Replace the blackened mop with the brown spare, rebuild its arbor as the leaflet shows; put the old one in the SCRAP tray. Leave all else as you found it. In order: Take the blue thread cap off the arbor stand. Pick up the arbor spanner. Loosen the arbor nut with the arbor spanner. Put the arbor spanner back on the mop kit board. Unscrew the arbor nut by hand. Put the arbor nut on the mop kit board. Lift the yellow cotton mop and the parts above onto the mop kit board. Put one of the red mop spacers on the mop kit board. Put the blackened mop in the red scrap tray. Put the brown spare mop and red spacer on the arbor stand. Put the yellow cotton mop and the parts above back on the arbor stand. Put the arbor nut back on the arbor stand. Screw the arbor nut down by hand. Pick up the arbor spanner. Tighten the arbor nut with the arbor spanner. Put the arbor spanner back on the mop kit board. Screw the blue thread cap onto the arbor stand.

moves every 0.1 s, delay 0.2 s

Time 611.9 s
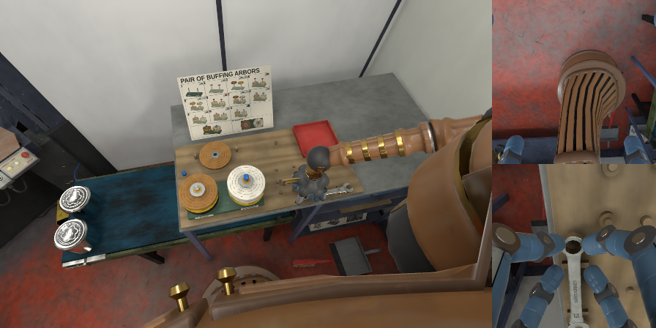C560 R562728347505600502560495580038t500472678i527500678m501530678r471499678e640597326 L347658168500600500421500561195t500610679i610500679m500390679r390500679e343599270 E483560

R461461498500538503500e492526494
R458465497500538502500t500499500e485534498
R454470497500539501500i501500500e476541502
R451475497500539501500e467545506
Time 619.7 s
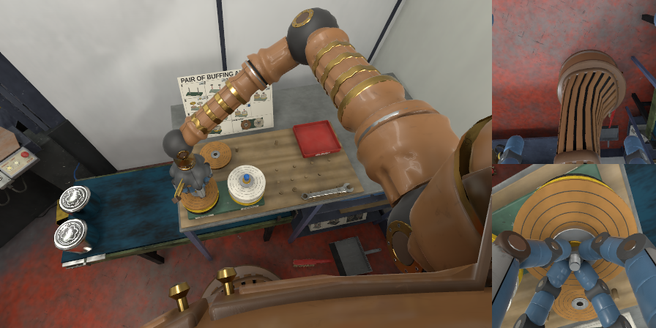C560 R456707342501600500440500580015t500482677i519502678m497517677r485498676e538579371 L347658168500600500421500561195t500610679i610500679m500390679r390500679e344598270 E483560

R500500499499451500500
R500500498499453500500
R500500498500467501500
R501500498500487501500
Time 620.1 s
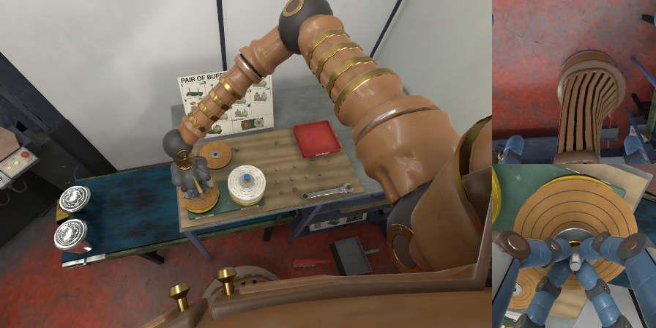C560 R456707343501600500402501518015t500482677i519502678m498516677r486498676e533572371 L347658168500600500421500561195t500610679i610500679m500390679r390500679e344598270 E483560

R501500498
R501500498500500500500
Ri488498494m504491495r506502496
R501500498500501500500t500503498i495499497m502496498r503501498
R501500498500504500500t500499500i501500500m500501500r499500500e502507500
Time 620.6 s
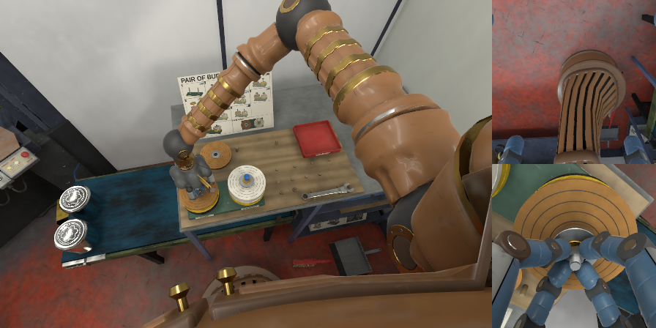C560 R456707343500600501400500497015t500482677i519502678m498516677r486498676e531570370 L347658168500600500421500561195t500610679i610500679m500390679r390500679e344598270 E483560

R501500498500518500500t500499500e515524501
R501500498500537500500t500499500i502500500m500502500r498500500e521531501
R501500498500547501500t500499500i502500500m500502500
R501500499500549501500
